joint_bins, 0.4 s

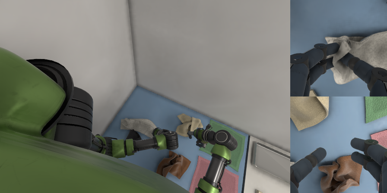R joints 2 -15 115 40 -92 103, 381 -161 938, 1 0 -100, -17 -98 0, 36, tips 0 -27 145, 12 26 147, -12 26 147. L joints -52 -11 98 -35 -108 -61, 294 48 855, 0 0 -100, 31 95 0, 0, tips 0 9 144, 12 -7 146, -12 -6 146. Torso joints 767. Base. Head 29 60. Camera 90 32 1757, 44 24 -86, 48 -88 0

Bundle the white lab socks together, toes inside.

128 128 128 128 128 128 73 128 128 128 128 128 128 128 128 128 147 120 147 122 126 110 0 128 128 128 128 128 128 128 128 128 128 128 128 128 128 128
